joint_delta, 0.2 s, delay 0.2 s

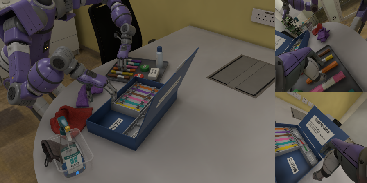R joints 52 42 9 110 53 -93 -4, 523 -346 213, 8 2 -100, 96 26 8, 72, tips 15 3 124, 21 90 126, 4 91 125, -13 91 121. L joints 111 69 -116 111 114 -37 -69, 382 211 30, 0 0 -100, -5 100 0, 27, tips 15 -25 125, 21 -68 125, 4 -67 125, -13 -68 122. Torso joints 398. Base. Camera 966 -1147 847, -28 78 -56, 95 32 -4

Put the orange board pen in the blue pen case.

R500500500500500500500499t500500500i500500500m500500500r500500500 L491496501494501506494499t500500500i501500500m500500500r500500500 B500500500
